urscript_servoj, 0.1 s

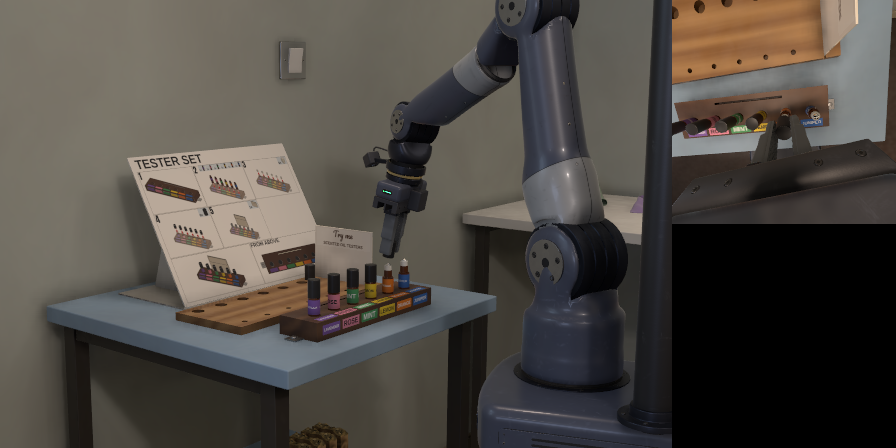R joints 37 20 98 7 52 -31, 407 -235 918, 20 -3 -98, -16 -99 0, 20. Torso joints 410. Base. Camera -87 1387 1240, 34 -93 -16, -94 -34 0
servoj([0.6462, 0.3415, 1.7079, 0.1225, 0.9140, -0.5474])
rq_move(209)
set_torso([0.410])
set_base([0.000, 0.000, 0.0000])

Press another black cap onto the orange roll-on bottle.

servoj([0.6477, 0.3494, 1.7182, 0.1248, 0.8964, -0.5519])
rq_move(255)
set_base([0.000, 0.000, -0.0006])
